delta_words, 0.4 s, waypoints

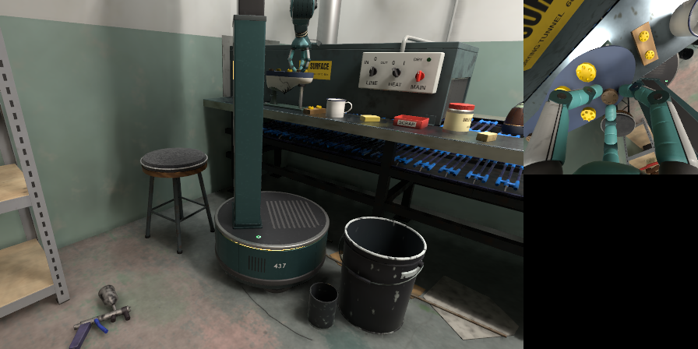R 192 27 1586, 0 100 0, -38 0 -93, 31, tips 0 -24 152, 20 12 152, -20 12 152. Base. Camera 910, 1 35 94, 100 -3 0

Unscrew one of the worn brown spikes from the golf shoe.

R up 3 away 1 cw 50 open 3t500499500i501501500m500500500 B500500500
